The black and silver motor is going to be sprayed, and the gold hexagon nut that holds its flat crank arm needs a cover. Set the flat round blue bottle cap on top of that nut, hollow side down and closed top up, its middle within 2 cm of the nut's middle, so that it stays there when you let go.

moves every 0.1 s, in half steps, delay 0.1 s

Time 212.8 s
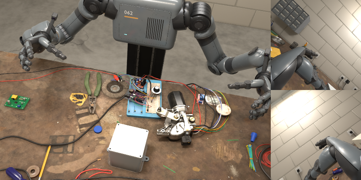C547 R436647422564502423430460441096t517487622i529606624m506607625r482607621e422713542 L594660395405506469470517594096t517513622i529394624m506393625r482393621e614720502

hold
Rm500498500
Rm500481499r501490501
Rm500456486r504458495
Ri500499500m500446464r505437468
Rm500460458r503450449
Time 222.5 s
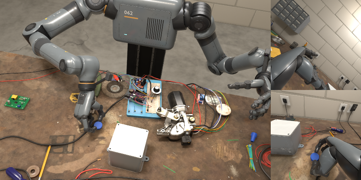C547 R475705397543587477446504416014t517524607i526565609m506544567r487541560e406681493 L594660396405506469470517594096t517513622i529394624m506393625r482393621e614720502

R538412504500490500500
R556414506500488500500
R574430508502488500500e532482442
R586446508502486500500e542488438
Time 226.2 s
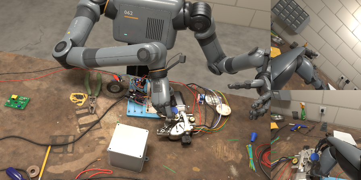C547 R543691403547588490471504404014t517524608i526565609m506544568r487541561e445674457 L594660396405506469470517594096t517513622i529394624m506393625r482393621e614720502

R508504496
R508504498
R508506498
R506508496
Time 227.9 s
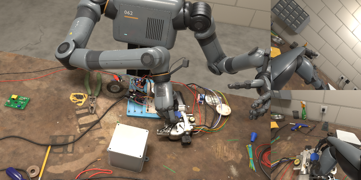C547 R546694401547587490471504404014t517524608i526565610m506544568r487541561e447674456 L594660396405506469470517594096t517513622i529394624m506393625r482393621e614720502

Rt500499500i500501500
Rt500498500i500502500
Rt500497501i500502500
Rt500497500i500504500m500500501r500500501
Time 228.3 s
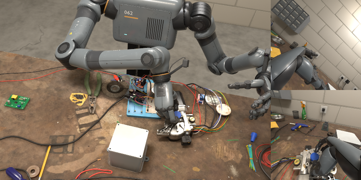C547 R546694401547588490471504404016t517523608i526567610m506544568r487541561e447674456 L594660396405506469470517594096t517513622i529394624m506393625r482393621e614720502

Ri500505500m500500504r500499503
Rm500500505r500499504
Rm500500504r500499504
Rm500500503r500500503
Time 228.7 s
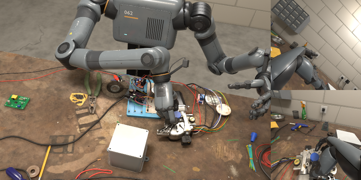C547 R546694401547588490471504404021t517521608i526572610m506544572r487540564e447674456 L594660396405506469470517594096t517513622i529394624m506393625r482393621e614720502

R500498500t500497500i500503500
R500488500t500495500i500505499
R498476502
R494464504
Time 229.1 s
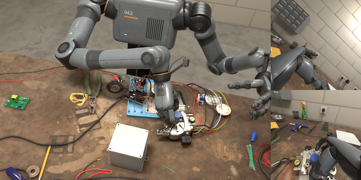C547 R546693401547587490471504404026t517517608i527575609m506544574r487540566e447674456 L594660395405506469470517594096t517513622i529394624m506393625r482393621e614720502

R486452508t500498501i500503501
R474440514t500494506i500507507
R460436522t500494506e474478504
R446436528e458486512
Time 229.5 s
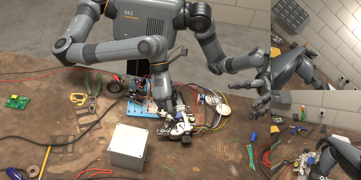C547 R542682404547587489471504404034t517512612i527582614m506544574r487540566e445669455 L594660395405506469470517594096t517513622i529394624m506393625r482393621e614720502

R438444534e456484516
R440458534e452490520
R446470530e460492520
R458480522e466498518
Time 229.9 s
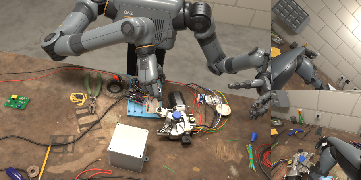C547 R529671411548587489471504404038t517510614i527584616m506544574r487540566e436666458 L594660396405506469470517594096t517513622i529394624m506393625r482393621e614720502

R468486516
R484494510
hold
hold
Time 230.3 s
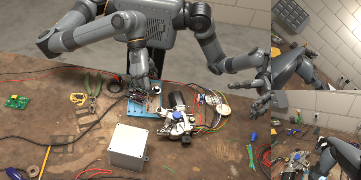C547 R523668414548587489471504404038t517510614i527584616m506544574r487540566e430666462 L594660396405506469470517594096t517513622i529394624m506393625r482393621e614720502

hold
R500500500
hold
hold
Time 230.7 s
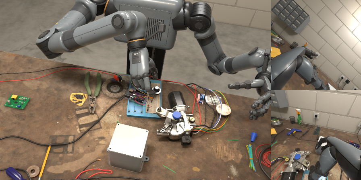C547 R523668414547587490471504404038t517510614i527584616m506544574r487540566e430666461 L594660396405506469470517594096t517513622i529394624m506393625r482393621e614720502

hold
hold
hold
hold
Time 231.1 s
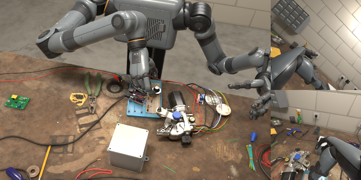C547 R523668414547587490471504404038t517510614i527584616m506544574r487540566e430666461 L594660396405506469470517594096t517513622i529394624m506393625r482393621e614720502

done
